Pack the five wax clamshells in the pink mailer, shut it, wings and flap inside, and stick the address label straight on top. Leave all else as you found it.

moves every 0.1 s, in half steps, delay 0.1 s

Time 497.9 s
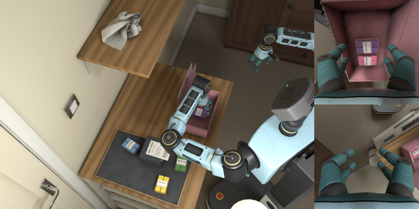C559 R607825497500600500417500444054t519465631i519535631m481535631r481465631e679781474 L527852449500600500408500540089t519553632i519448632m481448632r481552632e493806382

L460478364498508501500
L458486356497508499500t500501500
L456488355497508499500
L450490358497508499500
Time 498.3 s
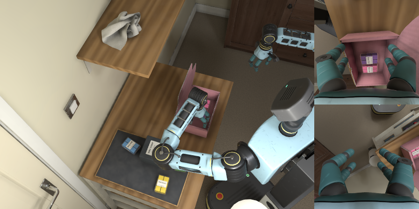C559 R606825497500600500417500444054t519465631i519535631m481535631r481465631e679781474 L521848429500600501410499544094t519555631i519445631m481445631r481555631e485803365

L441492362496508500500
L429496372496508500500
L415498385497508499500
L399502408497510499500
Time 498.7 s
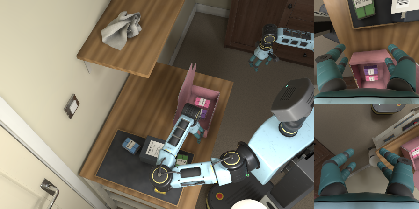C559 R606825497500600500417500444054t519465631i519535631m481535631r481465631e679781474 L512847409500600501412500548094t519555631i519445631m481445631r481555631e482798341

L385504435498510501500
L374506467498508501500
L364508493498508501500
L357508510498508501500
